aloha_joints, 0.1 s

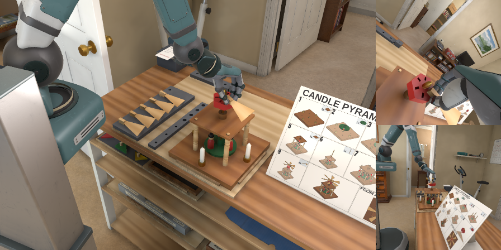R joints 44 29 132 -25 -11, 414 -332 254, 1 -18 -98, 81 -57 11, 9, tips 15 34 124, 23 59 124, 7 57 125. Torso joints 810. Base. Camera -418 -545 843, 72 30 -63, 38 -92 -1
[0.770, 0.510, 2.302, -0.440, -0.196, 0.10, 0.015, 0.034, 0.124, 0.023, 0.059, 0.124, 0.007, 0.057, 0.125, 0.810, 0.000, 0.000, 0.000]

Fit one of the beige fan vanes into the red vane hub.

[0.742, 0.528, 2.305, -0.518, -0.492, 0.00, 0.015, 0.037, 0.124, 0.023, 0.059, 0.124, 0.006, 0.055, 0.124, 0.810, 0.000, 0.000, 0.000]
